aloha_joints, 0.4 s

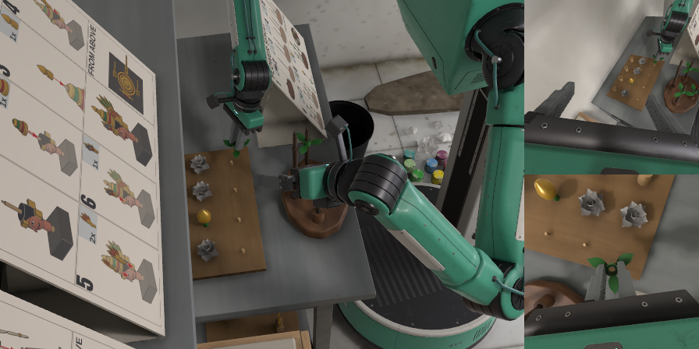R joints 81 32 -122 105 50 -51 -105, 542 -131 122, 28 8 -96, 29 -96 0, 18. L joints 26 45 10 121 -91 90 -49, 532 308 522, 48 -69 -55, -87 -25 -43, 110. Torso joints 782. Camera 728 1007 1467, -13 -60 -79, -96 27 -5
[0.462, 0.786, 0.168, 2.115, -1.588, 1.563, -0.854, 1.00, 1.416, 0.563, -2.132, 1.833, 0.881, -0.894, -1.825, 0.16, 0.782]

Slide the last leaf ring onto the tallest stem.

[0.461, 0.786, 0.168, 2.115, -1.589, 1.563, -0.855, 1.00, 1.511, 0.516, -2.032, 2.017, 0.969, -1.139, -1.565, 0.00, 0.782]
